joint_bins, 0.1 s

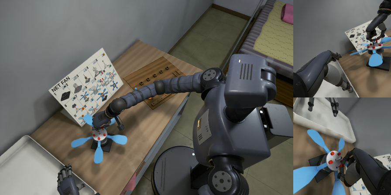R joints 48 18 -49 93 28 -78 19, 610 -50 147, 8 -11 -99, 88 47 2, 2, tips 18 34 106, 19 57 108, 7 45 63, -10 42 56, -22 42 51. L joints 48 41 -46 64 120 -46 -56, 669 213 151, 16 -54 -82, -67 55 -50, 96, tips 15 12 123, 21 -106 124, 4 -106 125, -13 -107 122, -28 -104 102. Torso joints 723. Base. Camera 358 361 1088, 2 -57 -82, -99 -11 5

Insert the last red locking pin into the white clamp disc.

128 128 128 128 128 128 128 0 128 128 128 128 128 128 128 128 128 128 128 128 128 128 128 128 128 128 128 128 128 128 255 128 128 128 128 128 128 128 128 128 128 128 128 128 128 128 128 128 128 128
